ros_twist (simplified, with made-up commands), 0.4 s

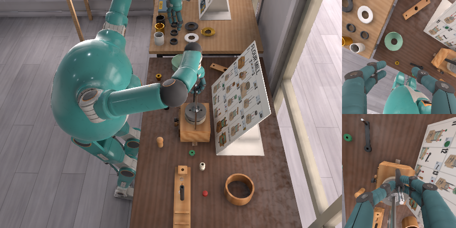R 441 11 197, 7 0 -100, 96 28 6, 7, tips 0 -14 145, 12 10 146, -12 10 146. L 341 315 345, 0 -1 -100, 45 -89 1, 54, tips 0 36 145, 12 -35 146, -12 -35 147. Base. Camera 413 -934 1221, -6 62 -79, 100 5 -3

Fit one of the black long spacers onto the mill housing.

right_twist: {linear: {x: -0.001, y: -0.001, z: 0.001}, angular: {x: 0.00, y: 0.00, z: 0.00}}
right_gripper: {position: 0.025}
right_thumb: {thumb_x: 0.000, thumb_y: -0.029, thumb_z: 0.002}
right_index: {index_x: 0.000, index_y: 0.030, index_z: 0.001}
right_middle: {middle_x: 0.000, middle_y: 0.030, middle_z: 0.000}
left_twist: {linear: {x: 0.000, y: 0.000, z: 0.000}, angular: {x: 0.00, y: 0.00, z: 0.00}}
left_gripper: {position: 0.054}
left_thumb: {thumb_x: 0.000, thumb_y: 0.000, thumb_z: 0.000}
left_index: {index_x: 0.000, index_y: 0.000, index_z: 0.000}
left_middle: {middle_x: 0.000, middle_y: 0.000, middle_z: 0.000}
cmd_vel: {linear: {x: 0.000, y: 0.000}, angular: {z: 0.000}}
